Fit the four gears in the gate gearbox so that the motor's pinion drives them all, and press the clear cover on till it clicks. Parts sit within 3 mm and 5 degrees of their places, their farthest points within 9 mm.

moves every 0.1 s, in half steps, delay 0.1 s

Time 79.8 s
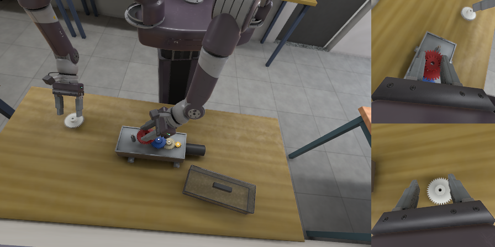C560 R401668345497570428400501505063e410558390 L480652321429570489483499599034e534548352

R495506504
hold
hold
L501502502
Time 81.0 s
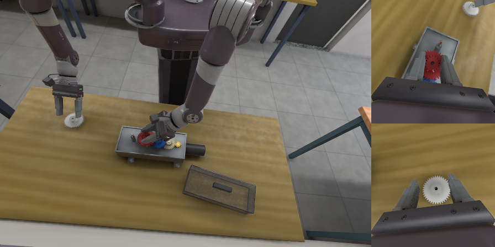C560 R399670346495570429400500507063e409561390 L480659321429570490484499599034e534554352

L503508500
L503504500
hold
hold
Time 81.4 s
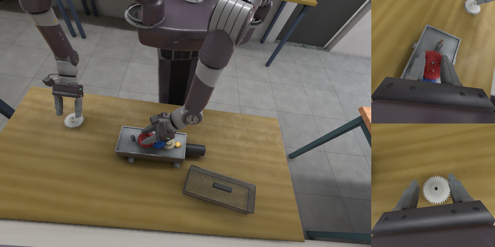C560 R399670346495570429400500507063e409561390 L480660321429570489484499599034e534556352

R502514499498500501500
R500528497498500501480
R500530497
R500526500498500501492
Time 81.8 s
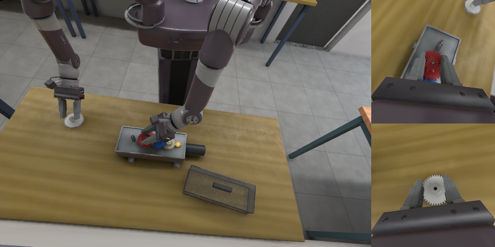C560 R399674345495570428400500507044e409565390 L480660322429570489484499599034e534556352

R501518502
R501510502
hold
hold
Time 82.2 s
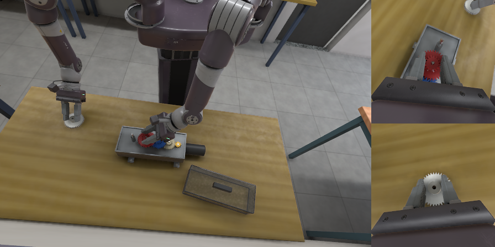C560 R399678345495569428400500506036e410570390 L480660322429570489484499599034e534556352

R503498500500500500464 L503500500498500501510
hold
L501498502500500500500
R501498502
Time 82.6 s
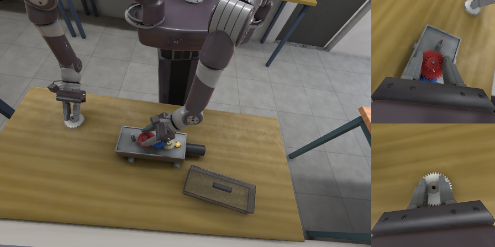C560 R399678345495569428400500506027e410570390 L480661321429569489484499599044e534557351

hold
hold
R512478498 L517480504
R525458492 L535462507500498500500
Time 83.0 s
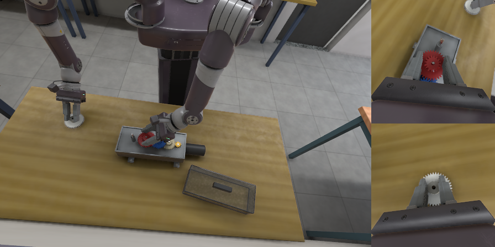C560 R399678345495569428400500507027e410570390 L480660322429569489484499599044e534556352

R547448484500488500500 L559460508500486500500
R567450478499476498500 L580470509500474500500
R584454472499470498500 L597478510500470500500
R592456467499468498500 L605482511500468500500
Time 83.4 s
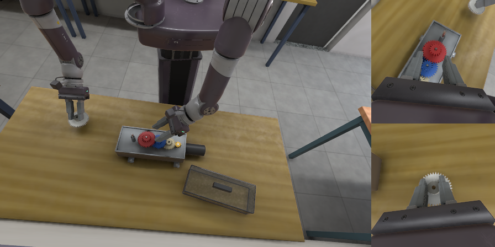C560 R410668341503569428400500496027e412560386 L494653323431569480472499596044e540547352

R595458468497468500500 L610486513500468500500
R598460468497468500500 L612488513500470500500
R598460468499468498500 L611488512499470498500
R598458468499468498500 L610486513499468498500
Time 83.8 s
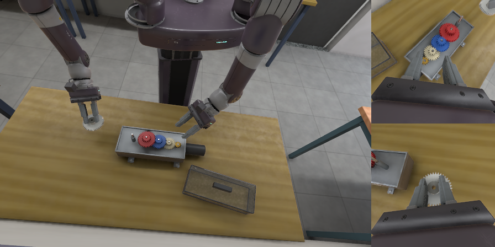C560 R430659334519569430404499473027e417551377 L517650325437569465451500587044e553541351

R597460469499468498500 L611486515500468500500
R597460469499468498500e541466440 L611486515500470500503e581488519
R597462469499468498500 L612486513500470500500e582488533
R594464472499468498500 L612488513500468500500e580486543
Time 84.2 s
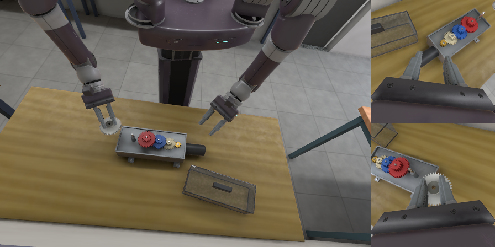C560 R451651327535569437412500452027e426543365 L541647328447569451432500573047e570538354

R585472477497468500500 L612488516502468499500
R570484481497472500500 L612486516500470497500
R550502485499482498500 L612486513499470498500
R534516490 L608488514500470500500
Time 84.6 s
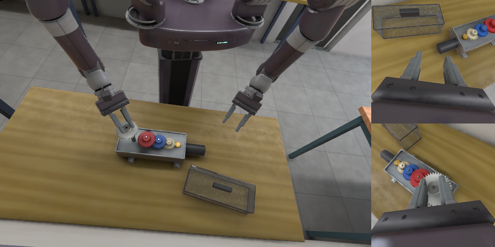C560 R468647322547569445425499434027e438538354 L565644331459569440417500556047e588535362

R516512497 L591490513500474500500
R504504502 L571492511499480498500
L540494508500488497500
hold
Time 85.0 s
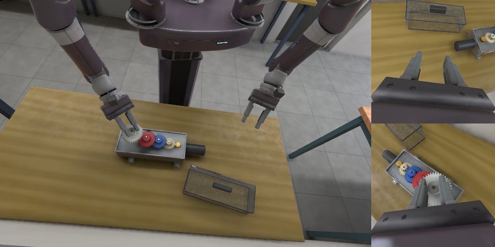C560 R471649321548569446425500433027e440541351 L583642333470569434409500542047e601534369

R498498501500498500500 Le485500526
hold
hold
hold
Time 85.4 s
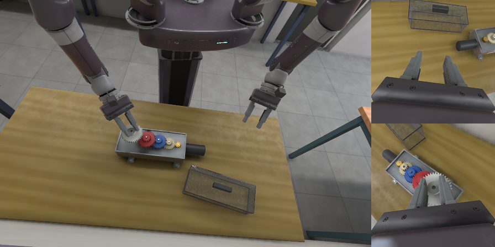C560 R471650321549569446426500433027e440541351 L583642333471569434409501541047e601533371

R500502503500502500500
R498506504 Le494500515
R498510504500502500500 Le494502515
R498512504
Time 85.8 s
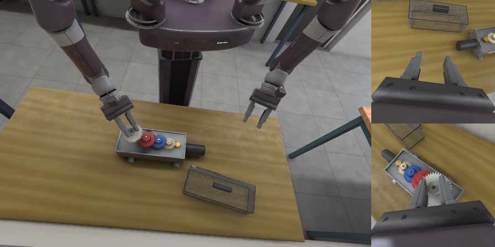C560 R471651321548569446425500433027e440542351 L583642333471569434409501541047e600533371

R500516503
R501520502
R501520502
R501516502
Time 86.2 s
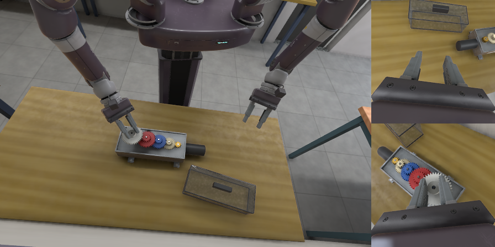C560 R471655321548569446425500434027e440546351 L583642333471569434409501541047e600533372

R501512504
R501510504
hold
hold
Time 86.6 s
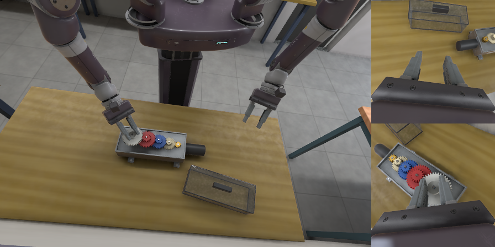C560 R471658321548569445425500434027e439549350 L583642333471569434409501541047e600533372

hold
R501500502500500500511
hold
hold
hold
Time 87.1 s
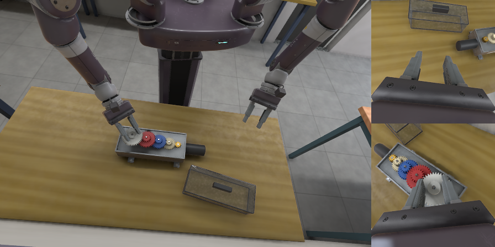C560 R471658321548569445425500434038e439550350 L583642333471569434409501541047e600533372

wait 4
R500498503
hold
hold
R513480497
R529466489500498500503
R556470474500490500500
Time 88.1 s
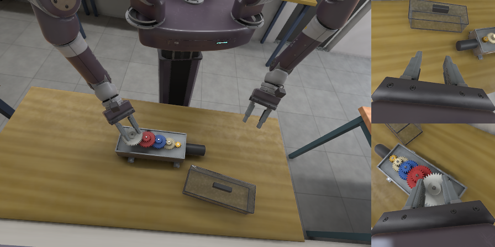C560 R471657320548569445425500434038e440548350 L583642333471569434409501541047e600533372

R580480462500482500500
R594488456500480500500
R594494453500482500503
R592498455500482500500
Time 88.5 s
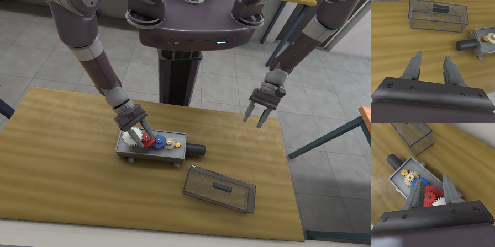C560 R487652313553569451432500426041e455543342 L583642333471569434409501541047e600533372

R592498457499482498500
R592498455499482498500
R592498455498482501504
R592500455498484501500
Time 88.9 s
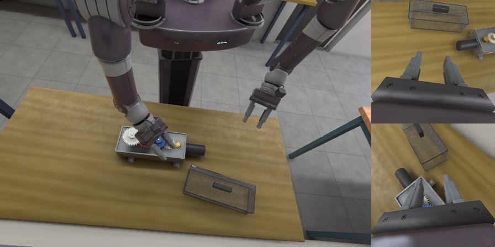C560 R508652303559569459443500418044e473544336 L583642333471569434409501541047e600533372

R591500453499484498500
R591498453499482498500
R591498453500482500504
R591498453500482500500
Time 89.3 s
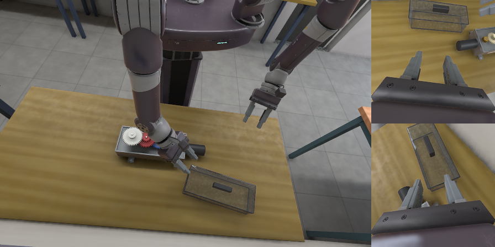C560 R526652294563569465452500412048e487546333 L584642333471569434409501541047e600533372

R591500453498482501500
R589502454498482501500
R585504455500480500500
R564508465
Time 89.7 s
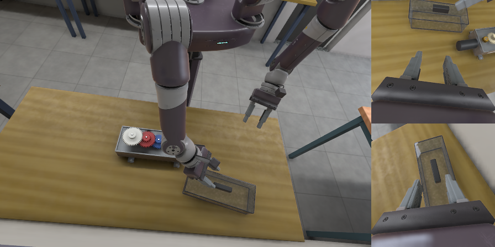C560 R549653283567570476467500406052e498552330 L584642333471569434409501541047e600533372

R540512477497496500503
R519508489
hold
hold
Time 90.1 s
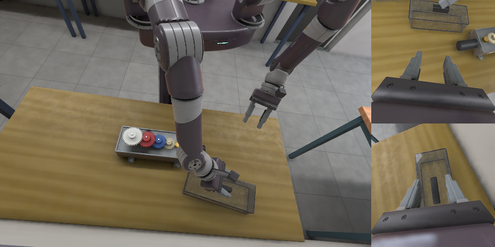C560 R560655278569570480472500404052e503559329 L584642333471569434409500541047e600533372

hold
hold
hold
hold
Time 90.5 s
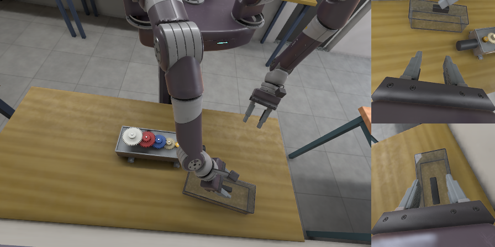C560 R560655278569570480472499404055e503560329 L584642333471569434409501541047e600533372

hold
hold
R497498503
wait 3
R498514504502500499493
R497528505502500499479
R497534505
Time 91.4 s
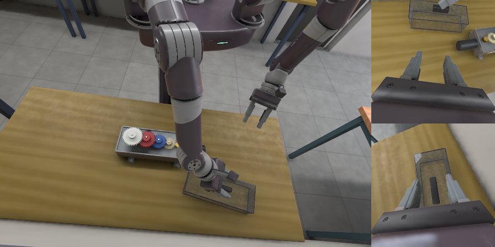C560 R559656278569570480472500404047e503561328 L584642333471569434409501541047e600533372

R497532503500500500492
R497522503
R497510503
hold
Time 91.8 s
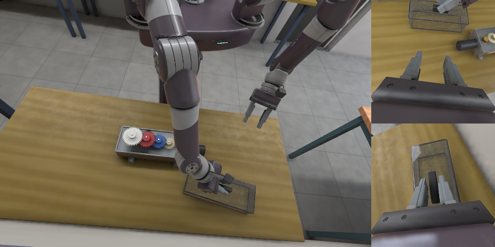C560 R559663278569570481472501404026e503567328 L584642333471569434409501541047e600533372

R500500503
hold
R498498501500500500474
hold
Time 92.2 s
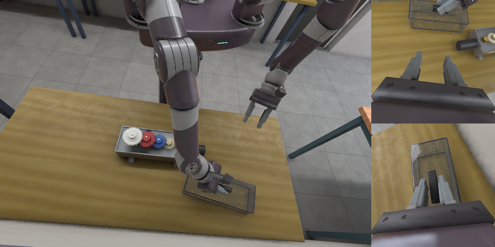C560 R559664278569570480472501404026e503568328 L584642333471569434409501541047e600533372

hold
hold
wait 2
R498470504499498498500
R492442506
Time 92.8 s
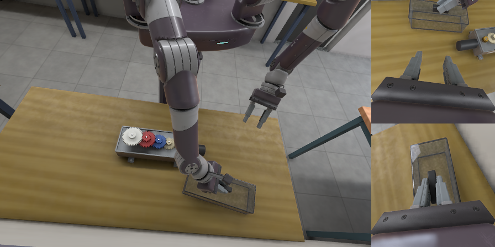C560 R559664278569570481472501404017e503568328 L584642333471569434409500541047e600533372

R476420518500496500500
R454414533500494500500
R436424545500492500500
R421444555502492499500
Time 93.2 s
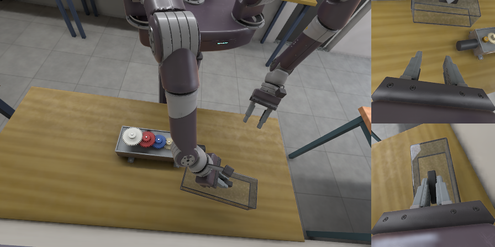C560 R554650282570569482475500403017e500552329 L584642333471569434409500541047e600533372

R414462559502492499500
R411472561502490499500
R409476563502490499500
R409476563501492502500
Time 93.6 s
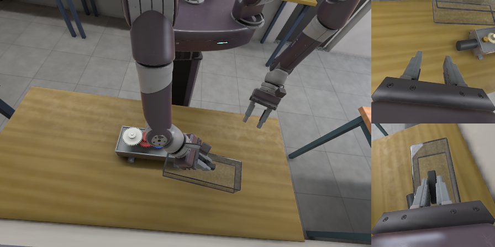C560 R536641293571569486480500402017e488539332 L584642333471569434409500541047e600533372

R409476563501494502500
R409476563502492499500e432468509 Le497500500
R409476563502492499500
R411478561500492500500
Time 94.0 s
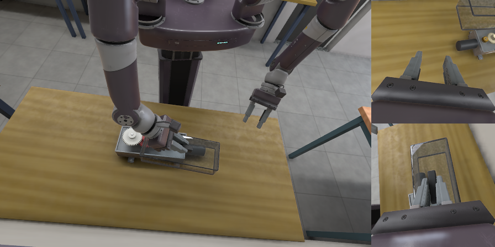C560 R516636306571569490485501401017e474531335 L583642333471569434409500541047e600533372

R411484561500492500500
R415490560502492499500
R435506546503494500500
R460520530
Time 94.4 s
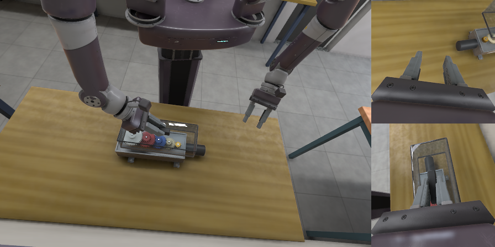C560 R499633317572569493490500400017e458526340 L583642333471569434409501541047e600533372

R483516514
hold
R500498503
hold
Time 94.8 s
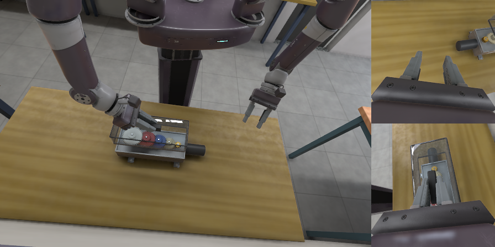C560 R491636321572570495492502400017e454529340 L583642333471569434409501541047e600533372

hold
hold
hold
R501498502
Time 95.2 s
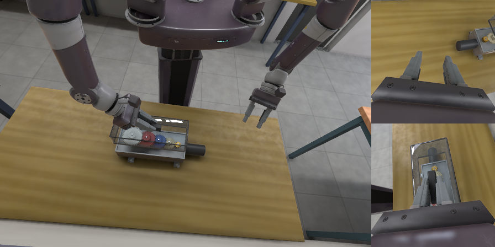C560 R491636322572570495492502400017e454529340 L583642333471569434409501541047e600533372

hold
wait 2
R501516504
R501536504501500502500
R500542503
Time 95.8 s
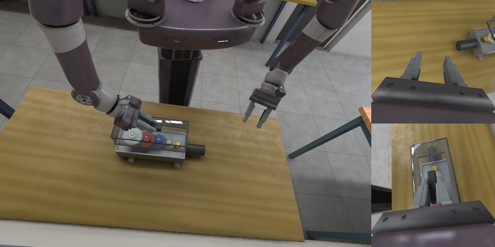C560 R491639322572570496492502400017e454530340 L583642333471569434409501541047e600533372

R500538503503500500500
R500534503
R500528503501500502500
R500520503
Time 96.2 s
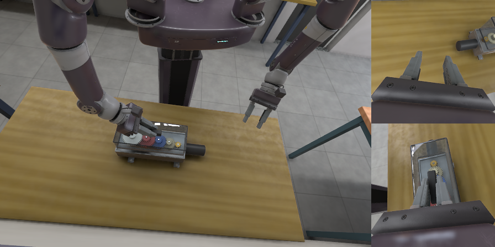C560 R491647322571570497492503400017e453539337 L583642333471569434409501541047e600533372

R501512502
R504506499
R506502495
R509502492
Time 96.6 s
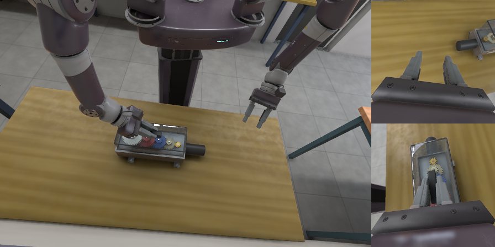C560 R491650322571570498493504400017e453542336 L583642333471569434409501541047e600533372

R512502493496500501500
R510504497493500498500
R508508501490502498500
R507510505
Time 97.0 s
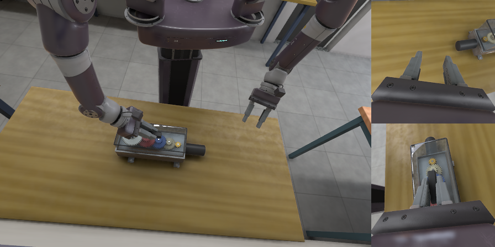C560 R491651321572570497493503400018e453542335 L583642333471569434409501541047e600533372

R504512507
R504514507
hold
hold
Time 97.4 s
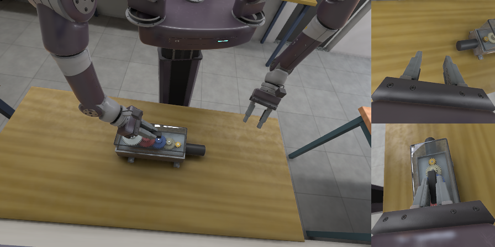C560 R491650321572570496493502400017e452543336 L584642333471569434409501541047e600533372

R504490507
R504466507
R504446505
R504446505499498498500
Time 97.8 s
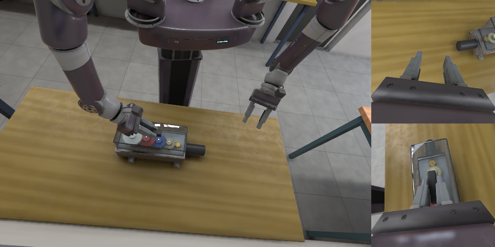C560 R491646322571570494492500400017e453539337 L583642333471570434409501541047e600533372

R503466503
hold
hold
hold
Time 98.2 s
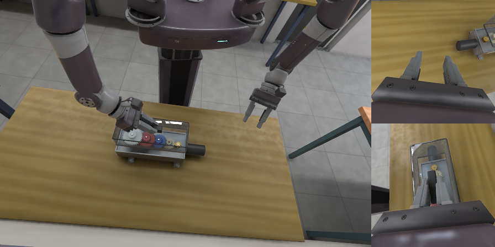C560 R492641322572569495492500400017e454533339 L583642333471569434409501541047e600533372

hold
hold
R495514504500500503500
R493532504501502504500
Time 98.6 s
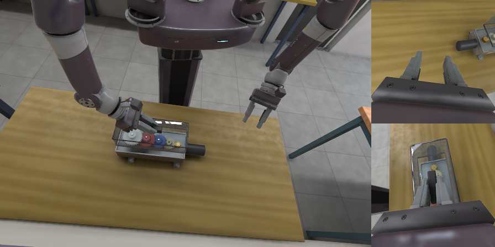C560 R492641322572569495493500400017e453533339 L583642333471569434409501541047e600533372

R494536502
R497532503
R500522503
R501512502
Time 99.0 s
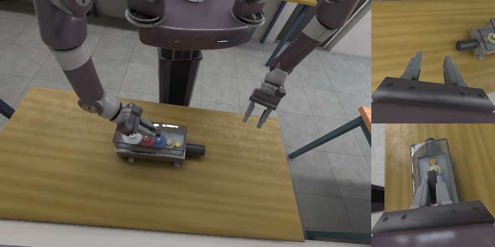C560 R490649322571571495492501400017e452540337 L583642333471569434409501541047e600533372

R506504498
R511502491
R511504488
R512502490
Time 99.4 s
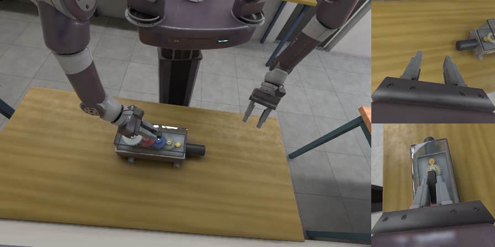C560 R491650321570571496493501400018e453541336 L583642333471569434409501541047e600533372

R509502495493502498500
R507506499490502498500
R503506503
R499506506496502498500
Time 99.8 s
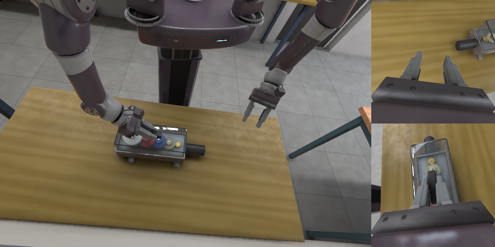C560 R491651321570571494493499400017e454542336 L583642334471569434409501541047e600533372

R499506506
hold
hold
hold
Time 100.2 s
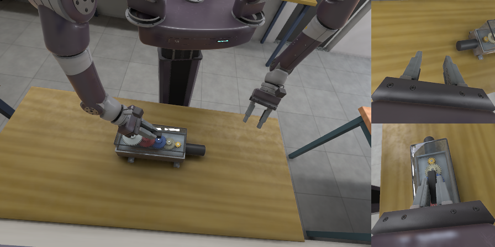C560 R491652322571570493492498400017e452543337 L584642333471569434409501541047e600533372

R503508503
R505512503
R505516503
R508520504
R508522504
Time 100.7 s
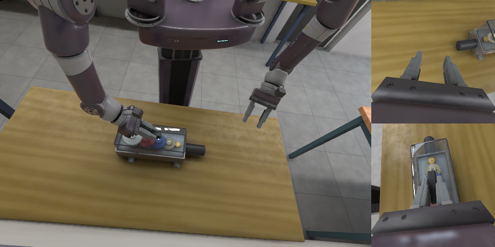C560 R491652322571570493492498400017e452543337 L583642333471569434409501541047e600533372

R508524504
hold
hold
R505516503
R504508505
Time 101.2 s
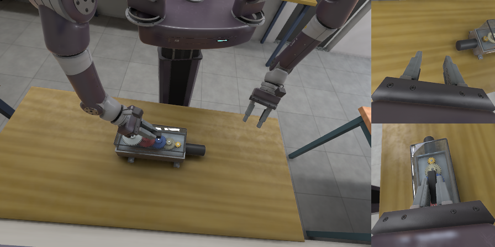C560 R491652322571570493492498400018e452544337 L583642334471569434409501541047e600533372

R504500505
R504494505
hold
hold
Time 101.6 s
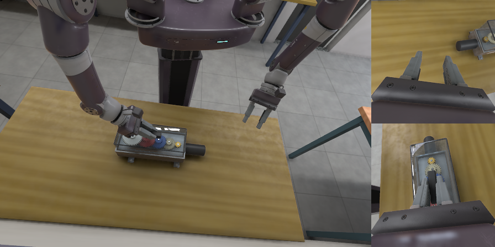C560 R491652322571570493492498400018e452543337 L583642333471570434409501541047e600533372

hold
hold
R503496503498502501522
R503494503
R499476506
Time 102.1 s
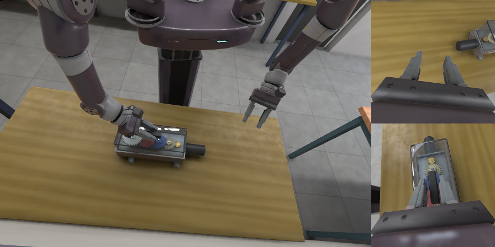C560 R491651322571570493492498400040e452543337 L583642333471569434409501541047e600533372

R495456509500500500509
R483438520
R468428534499500498511
R454432548
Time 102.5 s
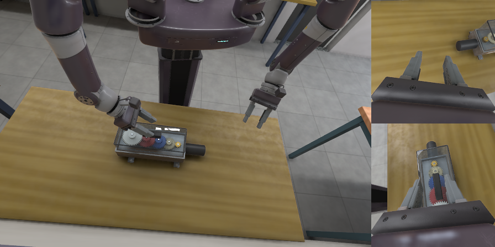C560 R488641325571570492492497400059e451535340 L583642333471569434409501541047e600533372

R449444555500498500506
R457458546
R470472533
R486486517502500499500
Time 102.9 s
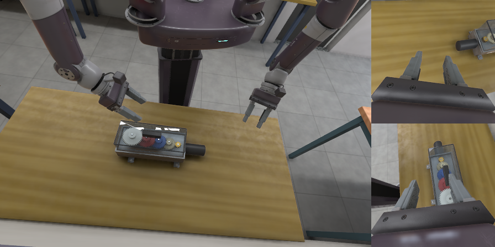C560 R478630334571570492492496400065e444523350 L583642333471569434409501541047e600533372

R496494508
hold
hold
hold
